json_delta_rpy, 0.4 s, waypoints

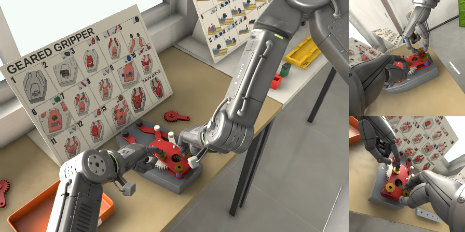R 433 -86 76, -1 0 -100, 94 -34 -1, 16, tips 14 26 104, 19 53 104, 6 54 104, -8 34 53, -18 33 48. L 495 3 65, -21 -26 -94, -20 95 -22, 0, tips 27 -65 79, 24 -93 101, 4 -33 53, -8 -32 49, -19 -32 46. Base. Camera 200 315 701, 40 -57 -72, -81 -59 1

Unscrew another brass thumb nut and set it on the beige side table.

{"right": {"position": {"x": -0.8, "y": -2.3, "z": -0.5}, "rotation": {"roll": 0.4, "pitch": 0.0, "yaw": 62.0}, "grip": 0.00, "thumb": {"thumb_x": -2.0, "thumb_y": 10.2, "thumb_z": -3.1}, "index": {"index_x": 0.1, "index_y": -3.0, "index_z": -1.0}, "middle": {"middle_x": -0.3, "middle_y": -4.9, "middle_z": -1.0}, "ring": {"ring_x": 0.0, "ring_y": 0.1, "ring_z": -3.3}, "little": {"little_x": 0.1, "little_y": 0.6, "little_z": -3.0}}, "left": {"position": {"x": 0.1, "y": -0.1, "z": -3.1}, "rotation": {"roll": 0.8, "pitch": 0.1, "yaw": 0.2}, "thumb": {"thumb_x": -0.1, "thumb_y": 0.0, "thumb_z": 0.0}, "index": {"index_x": -2.9, "index_y": 8.4, "index_z": 2.5}, "middle": {"middle_x": 0.0, "middle_y": 0.0, "middle_z": -0.1}, "ring": {"ring_x": -0.1, "ring_y": -0.2, "ring_z": 0.3}, "little": {"little_x": 0.4, "little_y": -0.3, "little_z": 0.5}}}
